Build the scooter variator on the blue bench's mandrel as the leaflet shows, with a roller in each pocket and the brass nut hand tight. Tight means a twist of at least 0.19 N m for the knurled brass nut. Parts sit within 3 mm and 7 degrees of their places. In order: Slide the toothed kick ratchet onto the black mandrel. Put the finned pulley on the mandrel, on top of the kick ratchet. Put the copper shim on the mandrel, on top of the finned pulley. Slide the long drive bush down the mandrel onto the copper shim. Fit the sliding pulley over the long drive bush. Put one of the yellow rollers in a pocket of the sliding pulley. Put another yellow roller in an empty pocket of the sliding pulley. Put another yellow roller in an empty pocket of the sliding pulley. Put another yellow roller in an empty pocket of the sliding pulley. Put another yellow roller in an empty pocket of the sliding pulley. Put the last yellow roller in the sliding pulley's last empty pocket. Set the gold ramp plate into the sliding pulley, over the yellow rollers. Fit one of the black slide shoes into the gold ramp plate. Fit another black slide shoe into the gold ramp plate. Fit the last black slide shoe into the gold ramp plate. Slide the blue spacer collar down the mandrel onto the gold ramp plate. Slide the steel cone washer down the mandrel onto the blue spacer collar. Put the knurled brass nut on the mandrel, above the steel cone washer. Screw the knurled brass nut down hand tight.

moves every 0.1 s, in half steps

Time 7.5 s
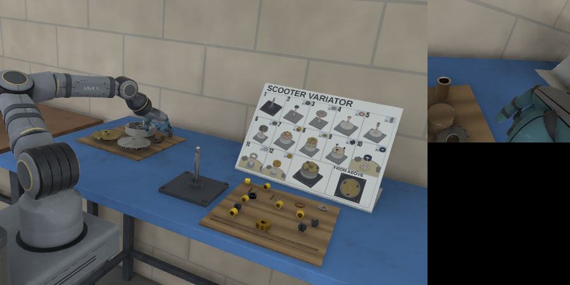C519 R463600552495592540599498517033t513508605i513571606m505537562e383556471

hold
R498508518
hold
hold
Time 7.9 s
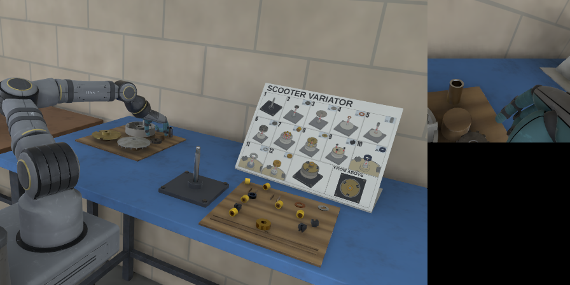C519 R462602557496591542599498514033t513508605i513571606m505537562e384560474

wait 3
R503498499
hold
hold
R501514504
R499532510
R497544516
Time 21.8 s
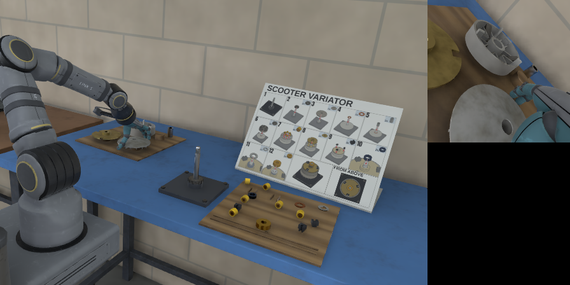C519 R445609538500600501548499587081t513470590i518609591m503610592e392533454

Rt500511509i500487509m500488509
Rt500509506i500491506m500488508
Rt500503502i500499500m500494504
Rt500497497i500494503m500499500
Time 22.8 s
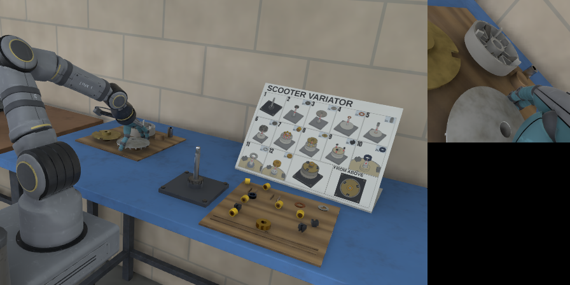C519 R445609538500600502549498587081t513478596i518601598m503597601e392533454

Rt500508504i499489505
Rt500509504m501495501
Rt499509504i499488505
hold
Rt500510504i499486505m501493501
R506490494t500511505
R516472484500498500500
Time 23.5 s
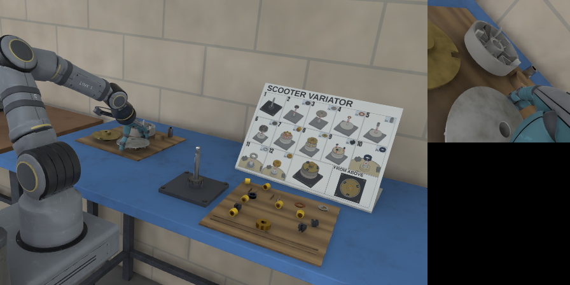C519 R445608537500600501548499587081t513479598i518599598m503596601e392533453

R533450463
R557436437502498501500
R577430414503498503500
R590430399e538460430
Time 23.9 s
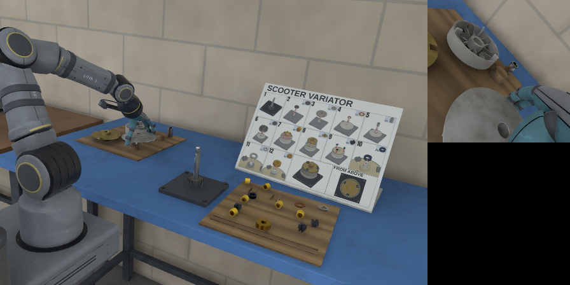C519 R453599529500600503547497588081t513479598i518599598m503595601e395528447

R597434393503498505500e531470439
R598436389
R598438389503498503500i499489505m501494502
R598442387503498503500
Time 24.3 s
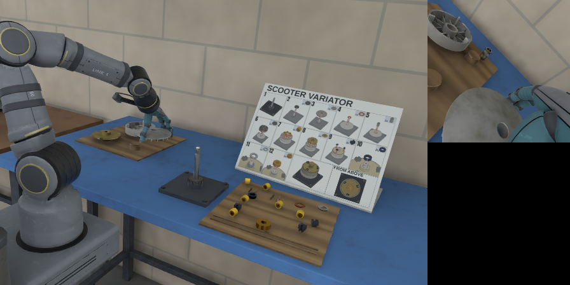C519 R467590512498600504547497588081t513479598i518599599m503595601e400524438

R599446385503498503500e521490480
R602452384503498503500e529488489
R602456382503498503500e538488494
R604460383i498490504
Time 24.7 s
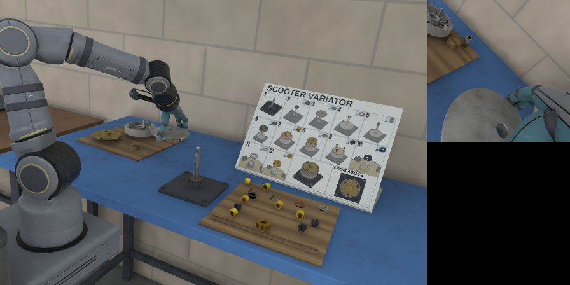C519 R480583497497600506546496589081t513479598i518599599m503595602e404522435

R605464381503500503500
R604468383503500503500
R592480396
R571496418501498503500
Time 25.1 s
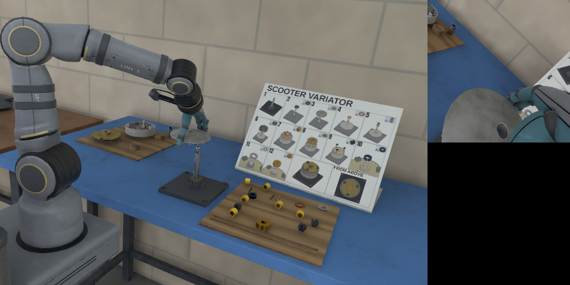C519 R496578478495600508545495589081t513479598i518599599m503595602e413520433

R547508448
R526510473
hold
hold
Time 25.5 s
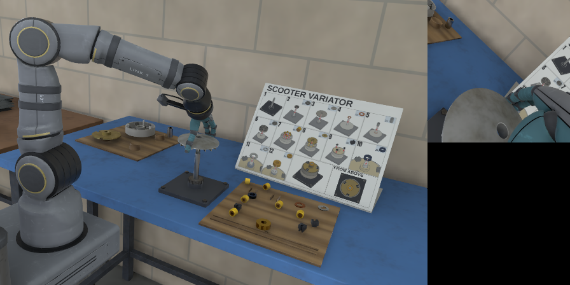C519 R500580473494599508544495589081t513479598i518599599m503595602e419520431

hold
Rt499513504i499491503m501494501
hold
hold
hold
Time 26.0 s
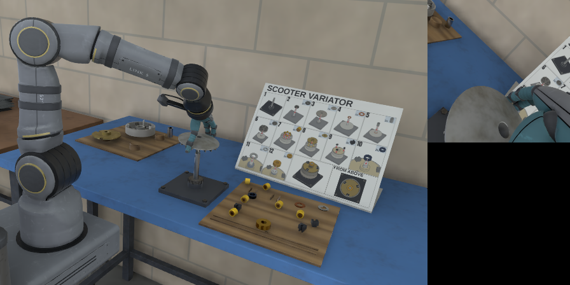C519 R501580473494599508545495589081t513481598i518600598m503596602e419519431

R499498502t499510504i499489505m501492502
hold
hold
hold
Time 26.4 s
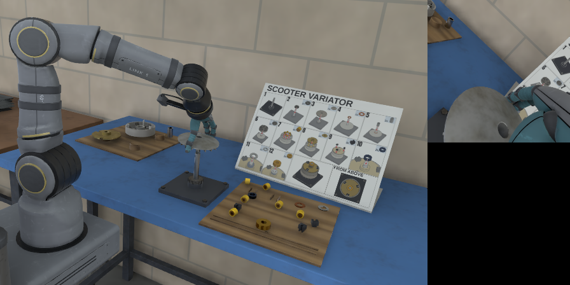C519 R500580473494599508545495589081t512480598i518600598m503595602e419520431

hold
R502506501496500494500
R502512501493500489500t500511504i498490504
R499518502490500486500
R500520500490500486500
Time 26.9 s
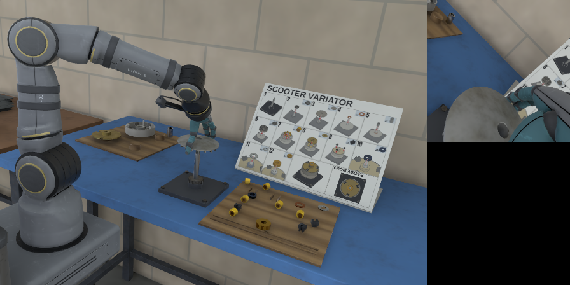C519 R501581473498600506544496589081t513480598i518600598m503595602e417520431

R500528500
R502536501
R502536501501500503500
R502534501506500513500
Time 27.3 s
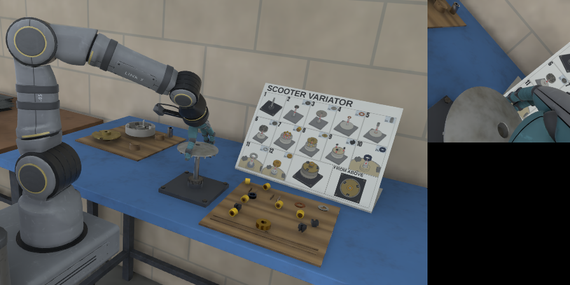C519 R501586473502600503544497590081t513480598i518600598m503595602e417520432

R502532501513500525500
R503530499517500537500
R504530499522500543500
R504532499521500545500
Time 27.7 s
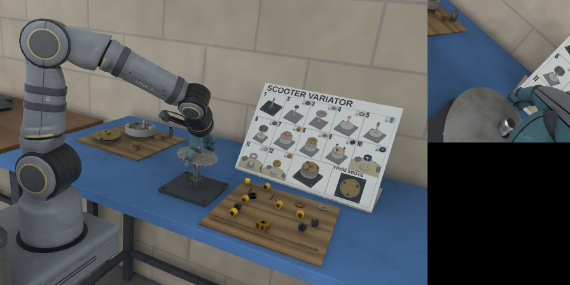C519 R500591473487599510545497589081t513480598i518600598m503596602e425519429

R502540501517500537500
R502550501513500525500
R502560501508500515500
R502566501i498491504m502492502
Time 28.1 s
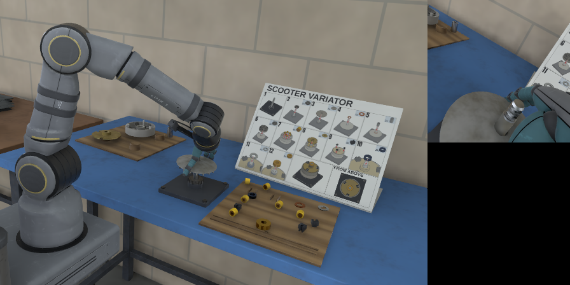C519 R500596474472594518545497589081t513480598i518600598m503595602e436521427

R500560500
R500548500
R500530500
hold
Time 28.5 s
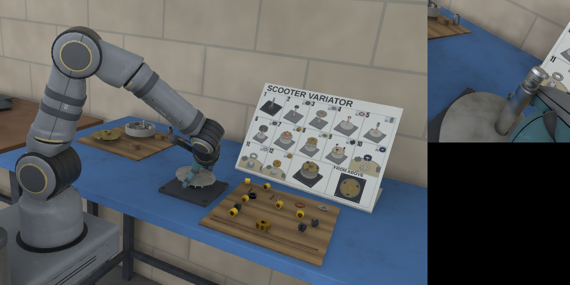C519 R500605474470593519545497589081t513480598i518600598m503595602e441522426

hold
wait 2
Rt499505503i500495502m500496501
Rt499500500i501500500m499501500
Rt498499499i501501499m499502499
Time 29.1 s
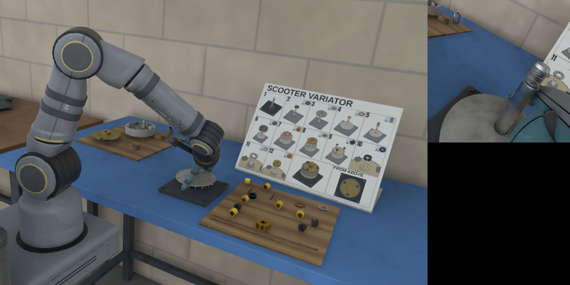C519 R500606474470594518545497589081t513479598i517600598m505595603e441522426

Rt500499499i501502499m499502498
Rt500498498i500502498m499502498
Rt500497498i500502498m500503498
Rt498492493i500506494m500510492
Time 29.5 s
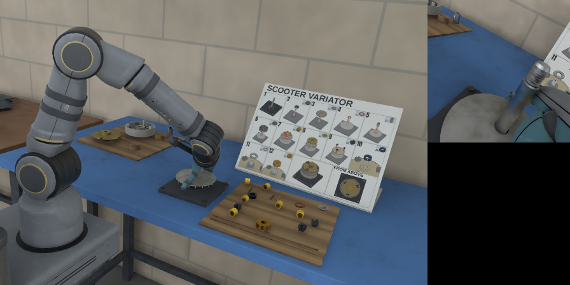C519 R500606473470593518545497589081t514477596i518603596m504598600e441522426

Rt499492493i500505496m500510493
hold
Rt500500499m500503498
Rt500502501i500499500
Rt500502502
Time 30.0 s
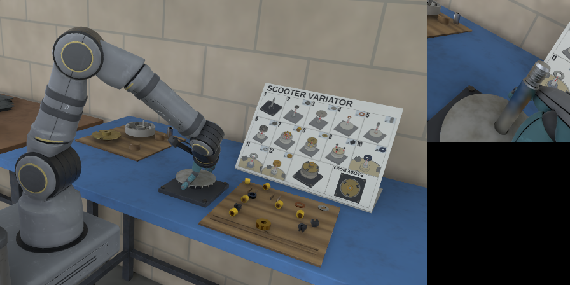C519 R500606474470593519545497589081t512471590i518607592m504608593e441522426

R507494498
R518482496500504500500
R544478489500510500500
R575484483500522500500e533512484
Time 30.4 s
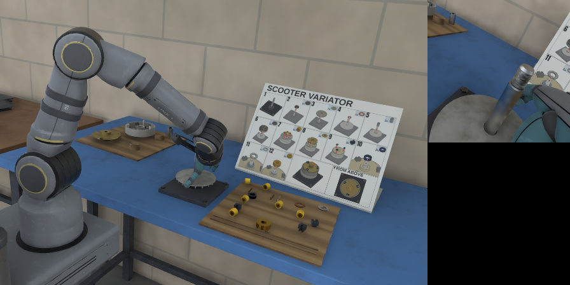C519 R503604473470593519547497588081t512471592i518607592m504608593e441522425

R598494478499530502500
R613502476499536502500
R606504478499534502500
R589504481500528500500
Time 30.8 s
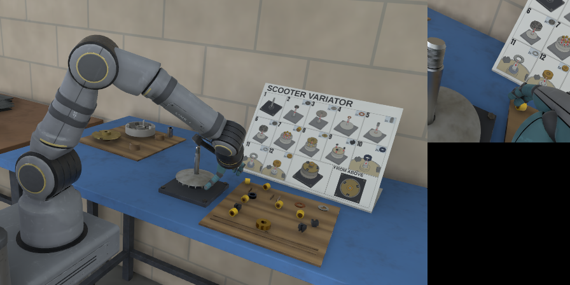C519 R519604469472593524561498579081t512471592i518607592m504608593e449525423

R563504487500520500500
hold
hold
R506500500
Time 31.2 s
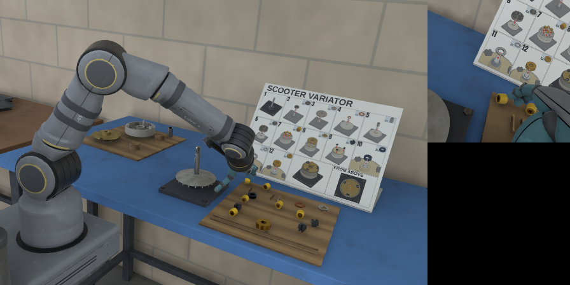C519 R525604468474593526566498575081t512471592i518607592m504608593e453527422

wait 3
Ri499499501m500499501
Rt500504504i498495505m499484505
Rt501509508i496489509m500451499
Rt500514510i496485510m501438482
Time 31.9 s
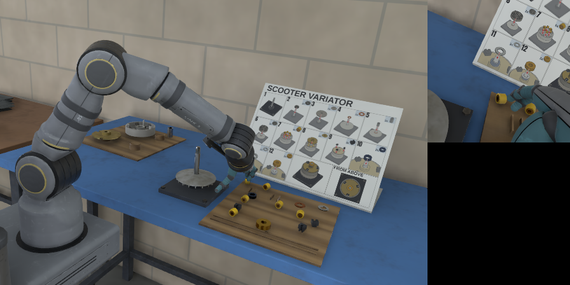C519 R525604468474593526567498575081t513475595i516603596m503589598e453527422

Rt501514508i497486508m502448465
hold
Rt500506502
Rm500497494
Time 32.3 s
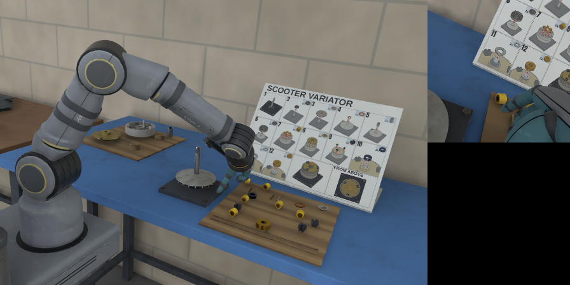C519 R525604468474593526567498575063t513488603i513589604m505538564e453527422

Rm500499498
R511494497500504500500t500505501i500490499
R530484491500508500500t500509500i500484492
R563482483500518500500t500512496i500484489
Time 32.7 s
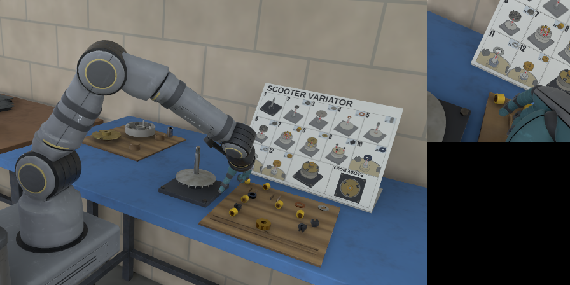C519 R526604468475593526568498574051t513494604i513579603m505537562e454527422

R601492476499530502500t500514489i500489489
R630506471499542502500t499511488i500490494
R647516471499548502500t500510490i500497497
R656520469499552502500t500508495i500498499
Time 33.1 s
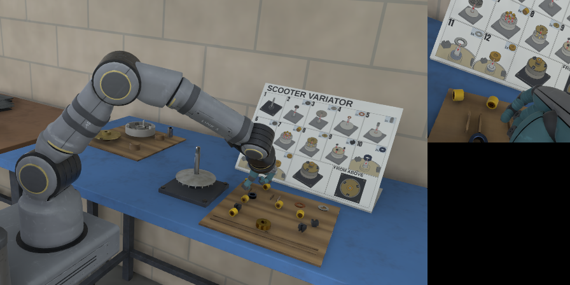C519 R543603464478593530579499561029t513510593i513565592m505537562e462533422

R656520469499552502500t500503498i500498500
R644520472500548500500t500503500i500499500
R621516477500540500500t500502499i500497499m500500499
R587512485501530498500t500501500i500499500m500499500
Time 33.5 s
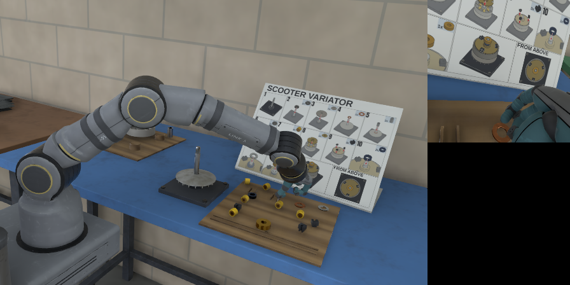C519 R563606460484593534591501542024t513514591i513564592m505537562e474544424

R553506492t500501499i500497499m500500499
Rt500505499i501493498m500500498
Rt501500500i500499500m500501500
Ri500502501m500500501
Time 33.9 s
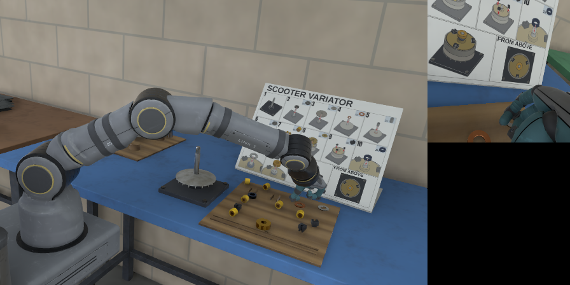C519 R572607458488593536595500533018t513517590i514559590m505537561e477549426

Rt500498501
hold
R499508504
R497520509
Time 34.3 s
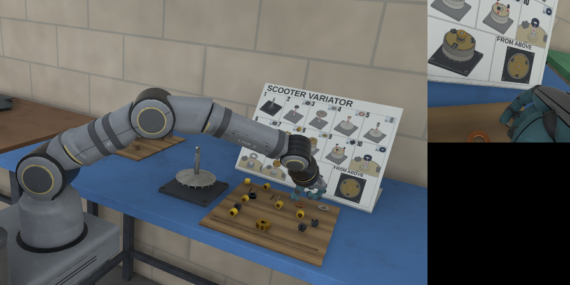C519 R572607458488593536595500532022t513516591i514563591m505537562e477549426

R496532513
R495538515
R496532513
hold
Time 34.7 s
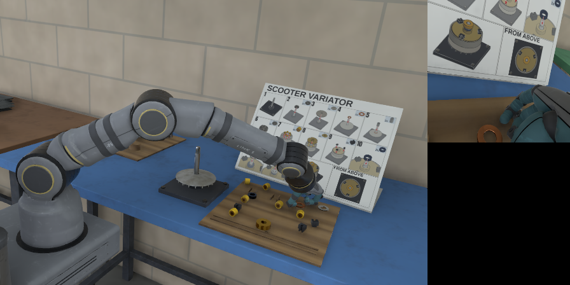C519 R571612460488593536595500532022t513516591i514563591m505537562e477549426

R498510506
hold
hold
Rt501503500i500497500
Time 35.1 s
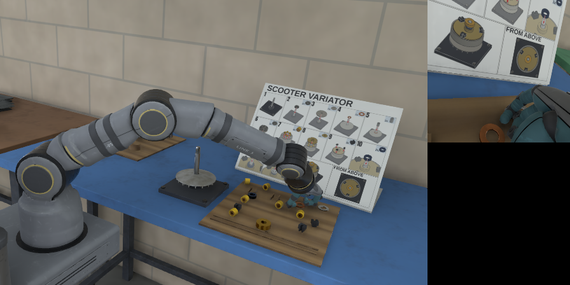C519 R571613460488593536595500532021t513516590i514563591m505537562e478549426

Rt501505500i500495500
hold
Ri500495500
Ri501495500
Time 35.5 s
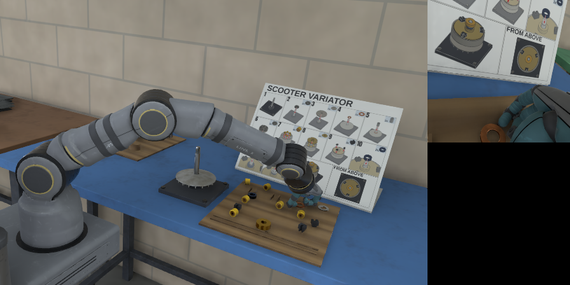C519 R571613461488593536595500532015t514520590i514557591m505537562e478550426

Rt500502500
Rt500503500i501496500
Rt499500500i500499500
Rt499502499i500497498m500500498
Rt500505498i501494497m500500497
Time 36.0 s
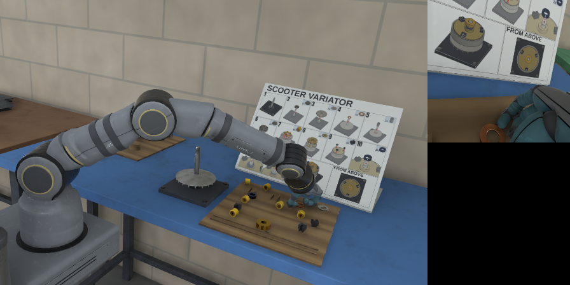C519 R571613461488593536595500532013t515520590i515556591m505537562e478550426

hold
Rt500506499i501493498m500500497
R499500502m500500497
R499484502
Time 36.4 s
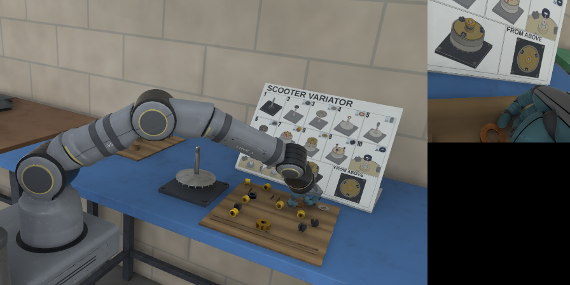C519 R571613461488593536595500532013t515521591i514556592m505537558e477549426

R497468503t500505498m500500497
R482450504500494500500t500504498i501494497
R461442508500488500500t500502498i501496498m500500498
R442446510500482500500m500501499
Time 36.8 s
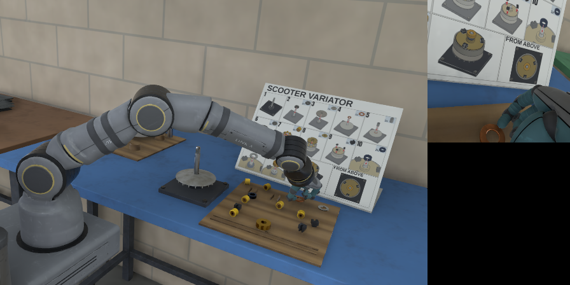C519 R569607461487593535594500534013t515521591i514556592m505537555e475546426

R426454513500476500500
R418460517500474500500m500500501
R417464517500472500500
R414464518499472502500t500503499i501495498
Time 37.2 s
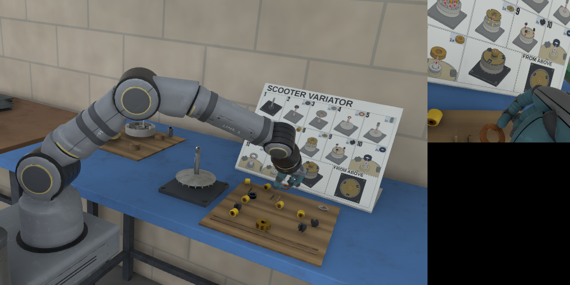C519 R558601463484593534589499545013t515521591i515556592m505537555e468538424

R414464518499470502500i501494498m500500499
R415464516499472502500t500504498m500501498
R414466518499470502500t500505498i501493497
R415466516500472500500m500501498
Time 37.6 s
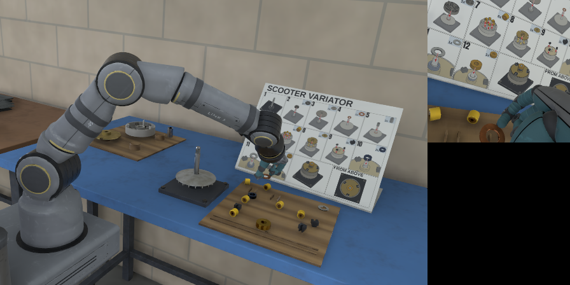C519 R546596465479593531582499557013t515521591i515556592m505538554e460532424

R414464518500472500500m500500499
R414464518499472502500
R415464516499472502500
R416464518499472502500
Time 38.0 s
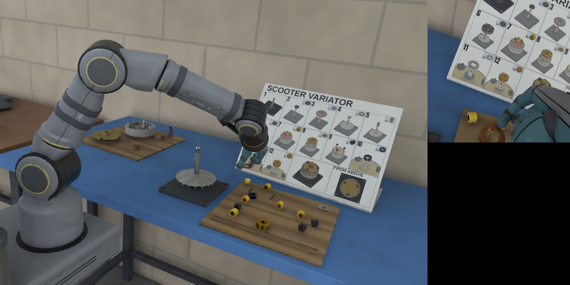C519 R532590468475593527572500569013t515521591i515556592m505538553e452526424

R416466518499472502500
R414466518499472502500
R414466518501470503500
R415464516502470501500
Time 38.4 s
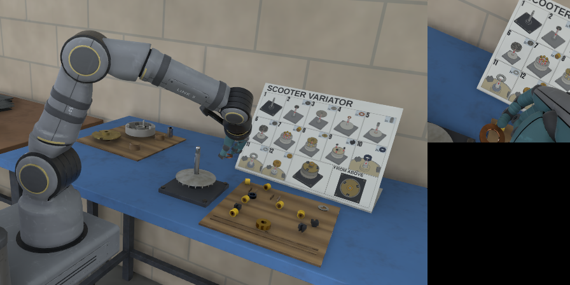C519 R519585471471593523562500579013t515521591i515556592m505538553e444523425

R417464517502472501500
R418466517500472500500
R423470517499474502500
R441488514499480502500
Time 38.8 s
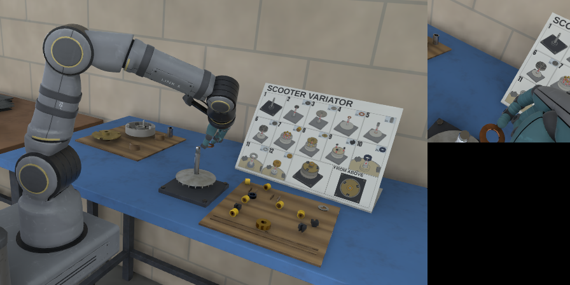C519 R507580473468593520551499586013t515521591i515556592m505538553e435521427

R460504508499486502500
R480512504t500504498i501494498
Rt499502498i500496498
Rm500500501
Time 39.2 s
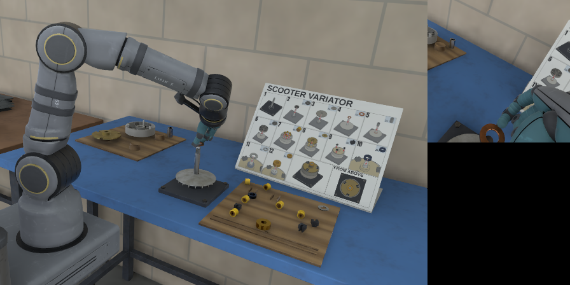C519 R501580474466593517544500590013t515521591i514556592m505538553e433520427

R499502502m500499502
Rt500501499i501496499
Rm500499502
hold
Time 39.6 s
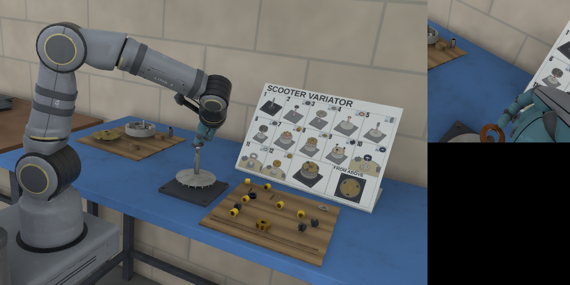C519 R501581474466593517544500590013t514521591i515556592m505537555e433520427

R502504501498500499500
R500510500496500499500
R499524502
R499538502
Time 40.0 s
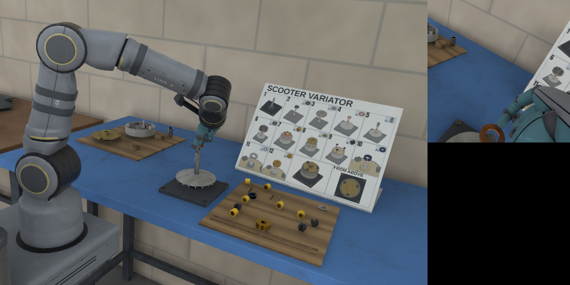C519 R501582474467593516544500590013t514521591i515556592m505537556e433520428

R499552502
R502564501
R500576500
R502582501
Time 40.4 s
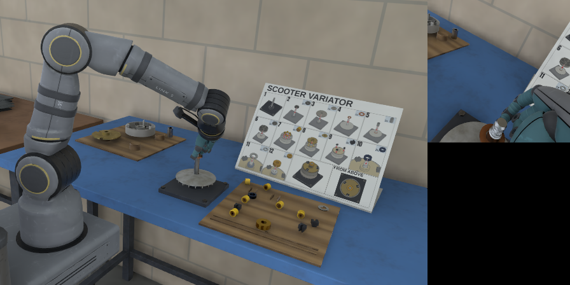C519 R501591474467593515544501590013t514521591i515556592m505537556e435521427

R500576500
R500560500
R500538500
hold
